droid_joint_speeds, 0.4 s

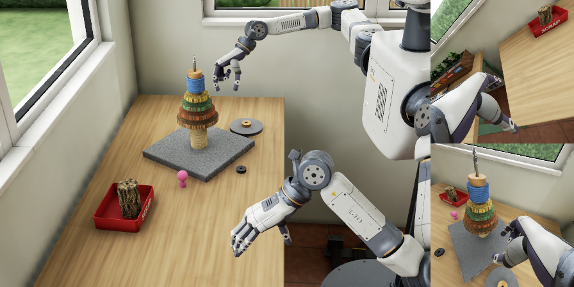R joints 87 97 -92 106 106 -42 18, 483 -446 192, 6 47 -88, 99 -13 0, 29, tips 15 17 125, 15 78 126, 6 43 74, -10 40 66, -21 39 60. L joints 19 46 -3 126 42 -96 27, 492 320 161, 0 0 -100, -100 0 0, 96, tips 15 12 123, 21 -106 124, 4 -106 125, -13 -107 122, -28 -104 102. Torso joints 603. Base. Camera 658 1204 958, -7 -86 -51, -99 10 -3

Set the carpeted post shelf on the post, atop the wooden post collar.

[-0.13, 0.20, -0.45, -0.11, 0.66, 0.32, -1.06, 0.69, 0.000, 0.000, 0.000, 0.000, 0.000, 0.000, 0.000, 0.000, 0.000, 0.000, 0.000, 0.000, 0.000, 0.000, 0.000, 0.00, 0.00, 0.00, 0.00, 0.00, 0.00, 0.00, 0.00, 0.000, 0.000, 0.000, 0.000, 0.000, 0.000, 0.000, 0.000, 0.000, 0.000, 0.000, 0.000, 0.000, 0.000, 0.000, 0.000, 0.000, 0.000, 0.000]
